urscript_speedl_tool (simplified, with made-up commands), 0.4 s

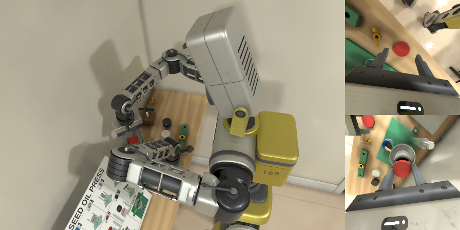R -234 850 654, 0 100 0, -88 0 -48, 48. L -64 1000 564, 0 100 0, 24 0 -97, 72. Base. Camera 1049, -5 74 68, 100 7 0

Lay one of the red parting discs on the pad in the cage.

right: speedl(in_tool([-0.003, 0.001, 0.019, 0.00, 0.00, 0.00]), a=5)
right: rq_move(165)
left: speedl(in_tool([0.000, 0.000, 0.000, 0.00, 0.00, 0.00]), a=5)
left: rq_move(88)
set_base([0.000, 0.000, 0.000])
